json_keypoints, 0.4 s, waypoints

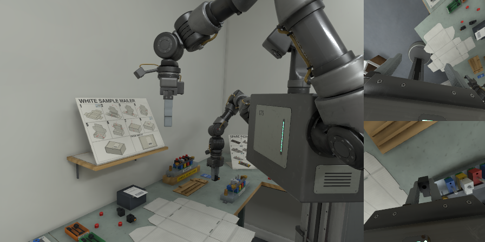R 155 -572 120, 1 0 -100, -78 -62 -1, 24. L 456 9 531, 0 0 -100, 0 -100 0, 110. Camera 467 640 605, -8 -99 -12, -100 8 3
{"right": {"points": [154.5, -572.1, 239.7, 172.5, -557.9, 119.8, 137.9, -585.4, 119.5]}, "left": {"points": [456.4, 8.9, 650.5, 456.3, -56.0, 530.5, 456.2, 74.0, 530.6]}}

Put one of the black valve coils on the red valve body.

{"right": {"points": [6.4, -636.2, 252.8, 18.6, -621.0, 132.9, -6.4, -649.9, 132.8]}, "left": {"points": [456.8, 8.9, 650.6, 456.9, -56.0, 530.6, 456.6, 74.0, 530.7]}}
